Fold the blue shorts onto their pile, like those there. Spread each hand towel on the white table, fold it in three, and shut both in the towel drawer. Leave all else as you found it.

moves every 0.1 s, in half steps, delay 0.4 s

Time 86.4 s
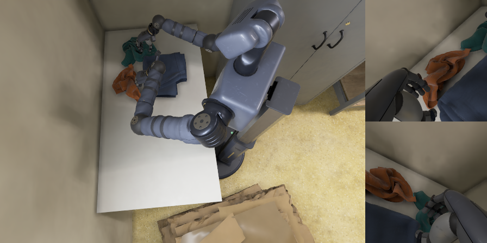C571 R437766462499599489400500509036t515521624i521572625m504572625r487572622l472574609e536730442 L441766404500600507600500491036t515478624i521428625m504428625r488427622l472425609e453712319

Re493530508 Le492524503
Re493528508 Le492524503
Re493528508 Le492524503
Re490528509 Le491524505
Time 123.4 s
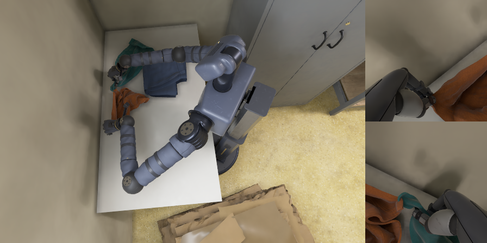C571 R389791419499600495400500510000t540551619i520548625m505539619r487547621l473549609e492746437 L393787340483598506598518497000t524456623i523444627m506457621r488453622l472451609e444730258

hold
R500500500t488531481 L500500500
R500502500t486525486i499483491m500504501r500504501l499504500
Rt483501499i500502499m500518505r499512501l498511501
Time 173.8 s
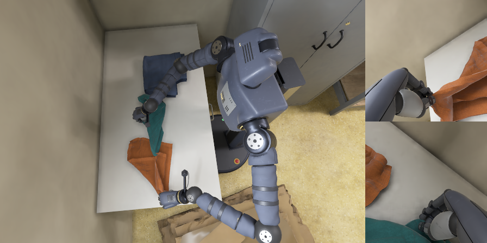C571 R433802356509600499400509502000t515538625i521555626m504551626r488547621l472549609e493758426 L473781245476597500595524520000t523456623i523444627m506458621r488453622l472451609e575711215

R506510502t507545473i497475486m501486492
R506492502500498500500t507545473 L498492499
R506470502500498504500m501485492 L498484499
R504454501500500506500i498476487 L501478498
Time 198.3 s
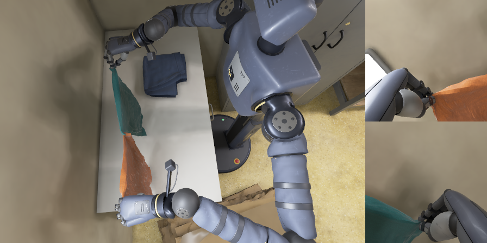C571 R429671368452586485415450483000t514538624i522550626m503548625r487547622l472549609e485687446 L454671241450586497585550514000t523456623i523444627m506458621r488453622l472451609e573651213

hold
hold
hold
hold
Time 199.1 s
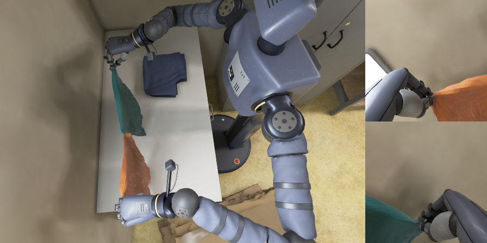C571 R429671368452586485415450483000t514538624i522550626m503548625r487547622l472549609e485687446 L454671241450586497585550514000t523456623i523444627m506458621r488453622l472451609e573651213

hold
hold
Re503520482
R500498500e507546460
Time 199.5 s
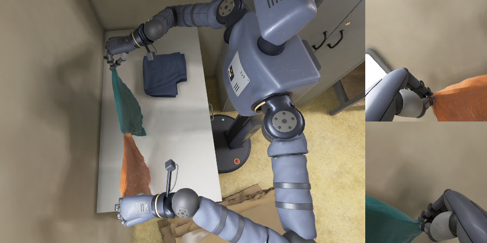C571 R429671368452586485415450483000t514538624i522550626m503548625r487547622l472549609e485687446 L454671241450586497585550514000t523456623i523444627m506458621r488453622l472451609e573651213

Re512558447
Re515558439
Re518556434
Re517554429
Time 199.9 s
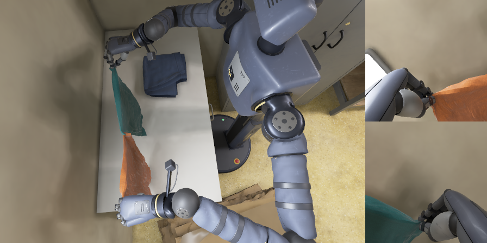C571 R429671368452586485415450483000t514538624i522550626m503548625r487547622l472549609e486688444 L454671241450586497585550514000t523456623i523444627m506458621r488453622l472451609e573651213

Re517546429
Re512528453
hold
R501500503
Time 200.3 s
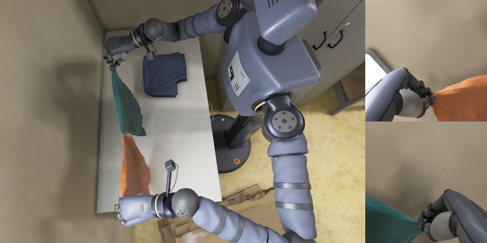C571 R429671367452587485415450483000t514538624i522550626m503548625r487547622l472549609e489701432 L454671241450586497585550514000t523456623i523444627m506458621r488453622l472451609e573651213

hold
hold
hold
hold
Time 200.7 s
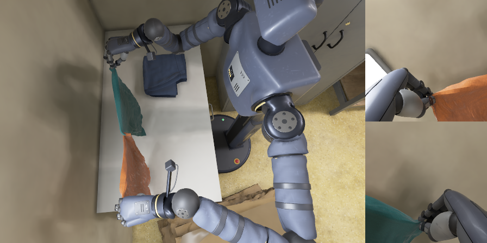C571 R429671367452587485415450483000t514538624i522550626m503548625r487547622l472549609e491707422 L454671240450586497585550514000t523456623i523444627m506458621r488453622l472451609e573651213

hold
hold
hold
hold
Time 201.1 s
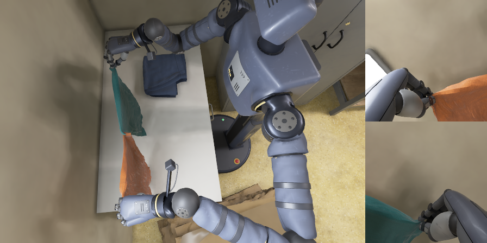C571 R429671368452587485415450483000t514538624i522550626m503548625r487547622l472549609e491707422 L454671241450586497585550514000t523456623i523444627m506458621r488453622l472451609e573651213

hold
hold
hold
hold
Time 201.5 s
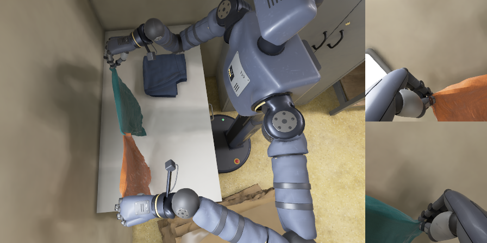C571 R429671368452586485415450483000t514538624i522550626m503548625r487547622l472549609e491707422 L454671241450586497585550514000t523456623i523444627m506458621r488453622l472451609e573651213

hold
hold
hold
hold
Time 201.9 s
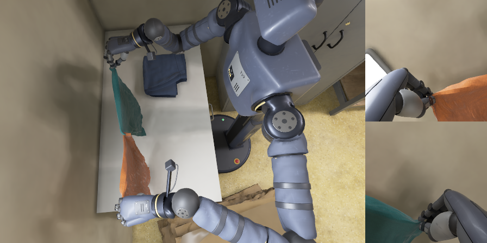C571 R429671368452586485415450483000t514538624i522550626m503548625r487547622l472549609e491707422 L454671241450586497585550514000t523456623i523444627m506458621r488453622l472451609e573651213

hold
hold
hold
hold
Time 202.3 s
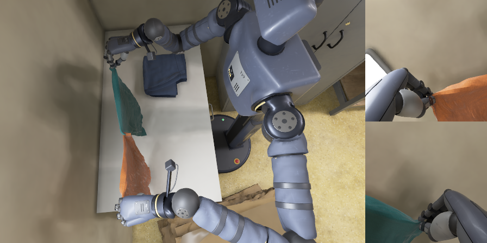C571 R429671368452586485415450483000t514538624i522550626m503548625r487547622l472549609e491707422 L454671241450586497585550514000t523456623i523444627m506458621r488453622l472451609e573651213

hold
hold
hold
hold
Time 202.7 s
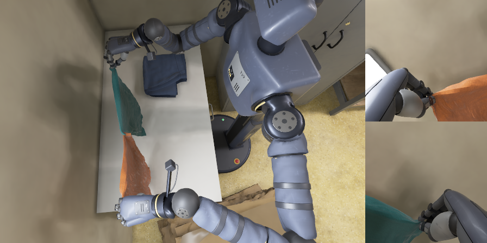C571 R429671368452586485415450483000t514538624i522550626m503548625r487547622l472549609e491707422 L454671241450586497585550514000t523456623i523444627m506458621r488453622l472451609e573651213

Re507514471
Re517526442
Re518528432
Re518522432
Re521518431
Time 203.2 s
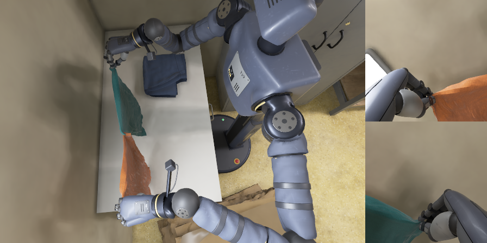C571 R429671368452586485415450483000t514538624i522550626m503548625r487547622l472549609e491707422 L454671241450586497585550514000t523456623i523444627m506458621r488453622l472451609e573651213

Re516510448
hold
hold
hold
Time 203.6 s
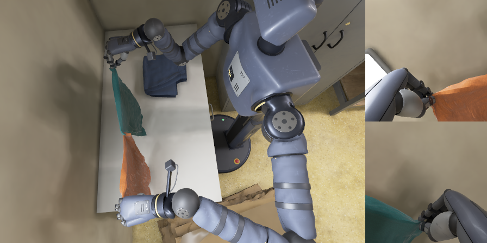C571 R429671367452587485415450483000t514538624i522550626m503548625r487547622l472549609e495712409 L454671240450586497585550514000t523456623i523444627m506458621r488453622l472451609e573651213

hold
B497500499
B489500495
B476500488
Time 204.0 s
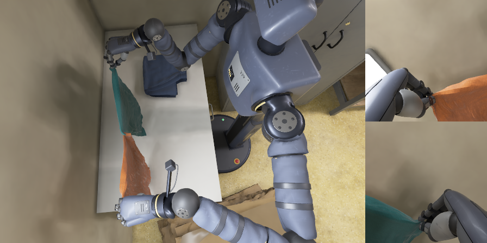C571 R429671368452587485415450483000t514538624i522550626m503548625r487547622l472549609e497714402 L454671241450586497585550514000t523456623i523444627m506458621r488453622l472451609e573651213

B462501482
B451501477
L516490508 B443501474
R510494506 B439501472
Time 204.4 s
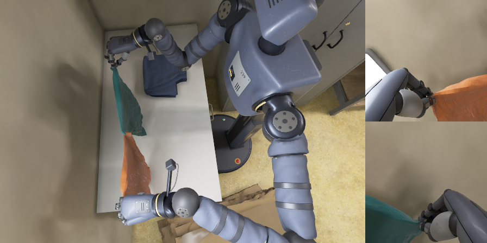C571 R431671369452587485415450483000t514538624i522550626m503548625r487547622l472549609e499714403 L455671242450587498586550513000t523456623i523444627m506458621r488453622l472451609e574651214

B438502471
B441502472
B446501476
B455501481
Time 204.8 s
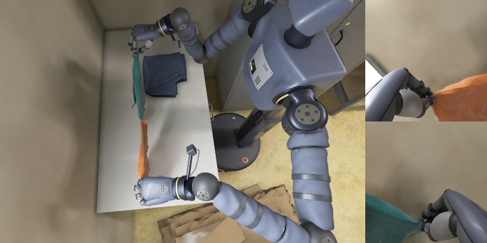C571 R455671385451586489414450489000t514538624i522550626m503548625r487547622l472549609e521714412 L470670256449586501586550507000t523456623i523444627m506458621r488453622l472451609e584651219

B466501485
R495502496 B480500490
B491500498
R486506497 B491500502
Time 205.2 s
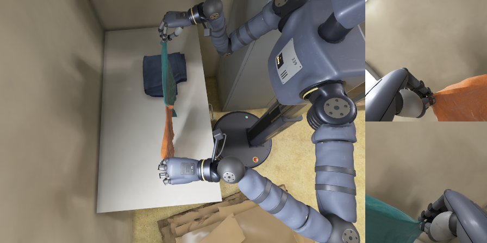C571 R482670399450586492414450496000t514538624i522550626m503548625r487547622l472549609e551714422 L487670270450586505586550500000t523456623i523444627m506458621r488453622l472451609e598651224

B480500506
B465500509
B453500512
B445499514
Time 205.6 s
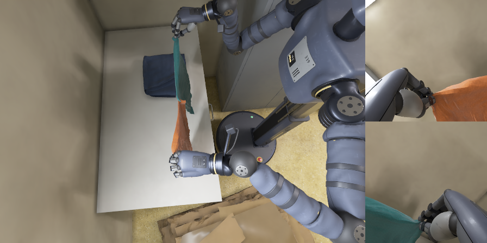C571 R492670403450586494414450498000t514538624i522550626m503548625r487547622l472549609e563714424 L493670274450586506586551498000t523456623i523444627m506458621r488453622l472451609e604651225

B440499516
B437499515
B438499513
B444500513
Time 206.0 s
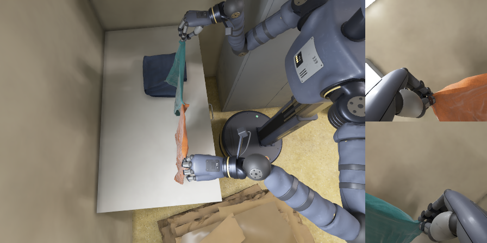C571 R503672400451587493413451496000t514538624i522550626m503548625r487547622l472549609e575714424 L507672271451587505587549500000t523456623i523444627m506458621r488453622l472451609e621651225

L477510499 B452500511
B462500510
B473500508
B486500504
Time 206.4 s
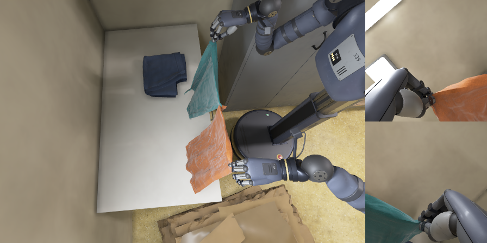C571 R533670397450586490414449492000t514538624i522550626m503548625r487547622l472549609e599714423 L544669268449586502586551504000t523456623i523444627m506458621r488453622l472451609e653651227

hold
hold
hold
hold
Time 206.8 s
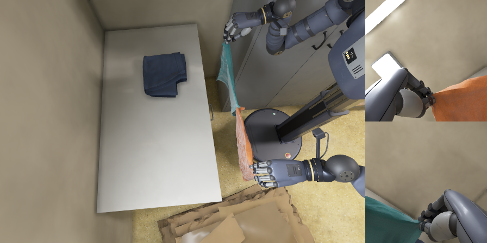C571 R546670395451586489414450490000t514538624i522550626m503548625r487547622l472549609e614714424 L560670267449586501586551506000t523456623i523444627m506458621r488453622l472451609e674651229

hold
hold
hold
hold
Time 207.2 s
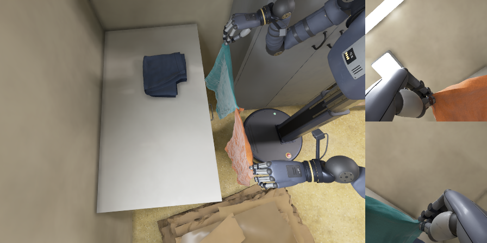C571 R543671395451587489414450490000t514538624i522550626m503548625r487547622l472549609e615714424 L558671266450586501586550507000t523456623i523444627m506458621r488453622l472451609e675651229

hold
hold
hold
hold
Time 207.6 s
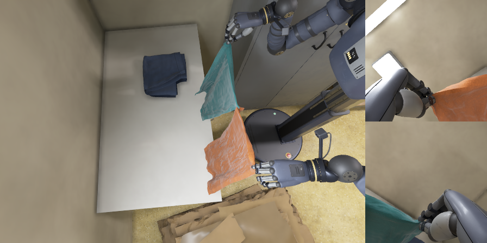C571 R546670395451586489414450490000t514538624i522550626m503548625r487547622l472549609e615714424 L560670266449586501586551506000t523456623i523444627m506458621r488453622l472451609e675651229

hold
hold
hold
hold
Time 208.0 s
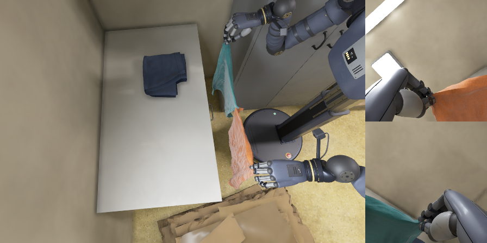C571 R545671395451587489414450490000t514538624i522550626m503548625r487547622l472549609e615714424 L559671267450586501586550506000t523456623i523444627m506458621r488453622l472451609e675651229

hold
hold
hold
hold
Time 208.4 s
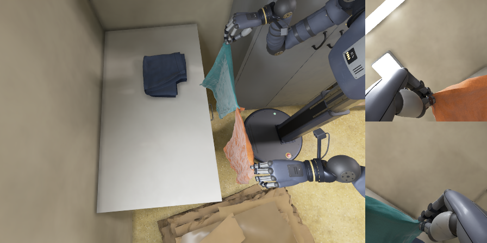C571 R545671395451587489414450490000t514538624i522550626m503548625r487547622l472549609e615714424 L559671266449586501586550506000t523456623i523444627m506458621r488453622l472451609e675651229

hold
hold
hold
hold
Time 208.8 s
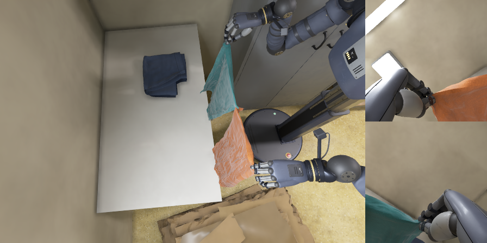C571 R545671395451586489414450490000t514538624i522550626m503548625r487547622l472549609e615714424 L559670266449586501586550506000t523456623i523444627m506458621r488453622l472451609e675651229

hold
hold
hold
hold
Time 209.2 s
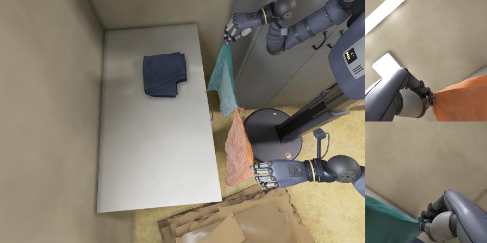C571 R545671395451586489414450490000t514538624i522550626m503548625r487547622l472549609e615714424 L559671266449586501586550506000t523456623i523444627m506458621r488453622l472451609e675651229

hold
hold
hold
hold
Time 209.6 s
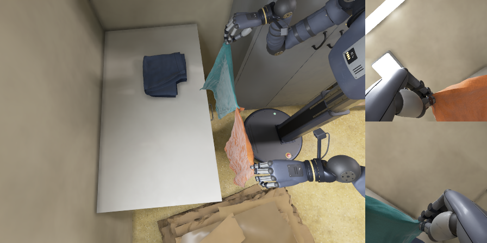C571 R545671395451586489414450490000t514538624i522550626m503548625r487547622l472549609e615714424 L559671266449586501586550506000t523456623i523444627m506458621r488453622l472451609e675651229

hold
hold
hold
hold
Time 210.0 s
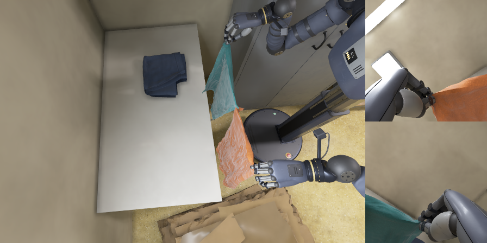C571 R545671395451586489414450490000t514538624i522550626m503548625r487547622l472549609e615714424 L559671266449586501586550506000t523456623i523444627m506458621r488453622l472451609e675651229

hold
hold
hold
hold
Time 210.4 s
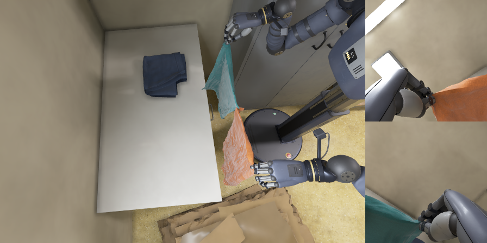C571 R545671395451586489414450490000t514538624i522550626m503548625r487547622l472549609e615714424 L559671266449586501586550506000t523456623i523444627m506458621r488453622l472451609e675651229

hold
hold
hold
hold
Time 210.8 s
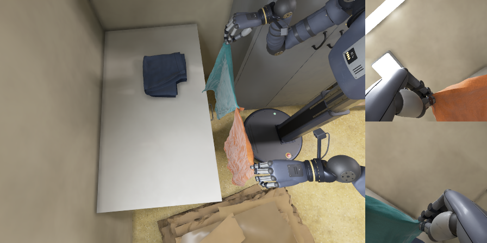C571 R545671395451586489414450490000t514538624i522550626m503548625r487547622l472549609e615714424 L559671266449586501586550506000t523456623i523444627m506458621r488453622l472451609e675651229

hold
hold
hold
hold
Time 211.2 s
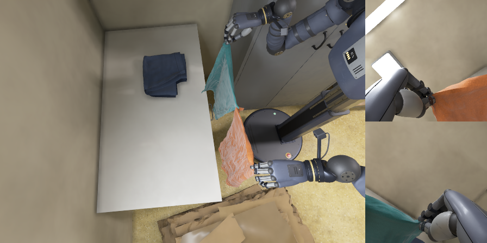C571 R545671395451586489414450490000t514538624i522550626m503548625r487547622l472549609e615714424 L559671266449586501586550506000t523456623i523444627m506458621r488453622l472451609e675651229

hold
hold
hold
hold
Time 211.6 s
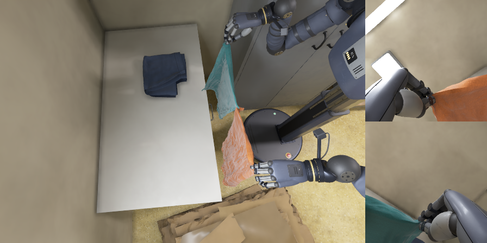C571 R545671395451586489414450490000t514538624i522550626m503548625r487547622l472549609e615714424 L559671266449586501586550506000t523456623i523444627m506458621r488453622l472451609e675651229

hold
hold
hold
hold
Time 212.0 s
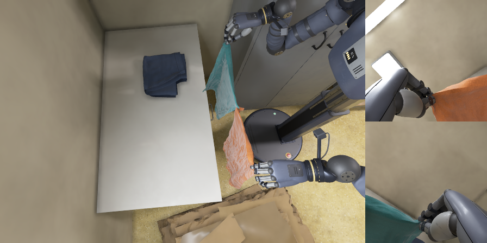C571 R545671395451586489414450490000t514538624i522550626m503548625r487547622l472549609e615714424 L559671266449586501586550506000t523456623i523444627m506458621r488453622l472451609e675651229

R502500494e500500506 L503498493
R506500490499500502500e499498513 L505498483
R507498488e499498514 L504500478500498500500
R507498488499500502500e499498514 L504500478
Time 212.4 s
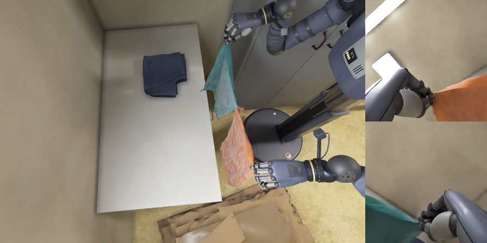C571 R545671395451586489414450490000t514538624i522550626m503548625r487547622l472549609e615714424 L559671266449586501586550506000t523456623i523444627m506458621r488453622l472451609e675651229

R505498487500500504500e498498516 L504500478
R504500489e498498516 L506500481
R504500489499500502500e497496514 L506500481
R506498490499500502500e497496514 L504498480500498500500
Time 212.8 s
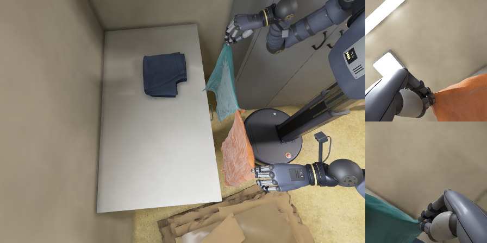C571 R546671393450586489414449490000t514538624i522550626m503548625r487547622l472549609e615714426 L559670263449586501586550507000t523456623i523444627m506458621r488453622l472451609e677651229

R507500488e497496514 L504500478
R505500487499500502500e495496513 L504500478
R505500487e494494515 L506500479
R504498489499500502500e495494513 L505498483
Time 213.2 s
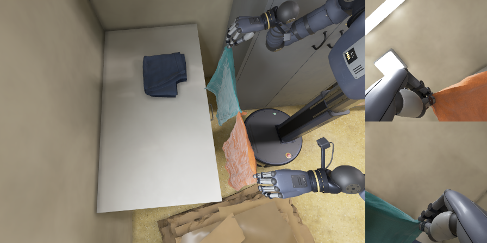C571 R547671390448585489415447490000t514538624i522550626m503548625r487547622l472549609e614713429 L560671259449586501586550507000t523456623i523444627m506458621r488453622l472451609e680650229

R504498495e497496507 L503498488500498500500
hold
hold
hold
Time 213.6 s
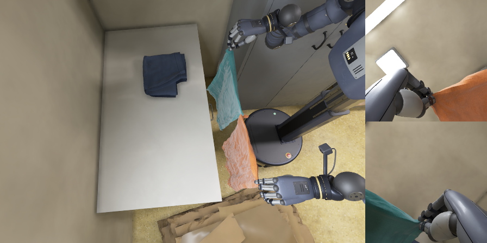C571 R548671387447584488416446490000t514538624i522550626m503548625r487547622l472549609e613712432 L561671254450586501586550508000t523456623i523444627m506458621r488453622l472451609e682649229

hold
hold
hold
hold
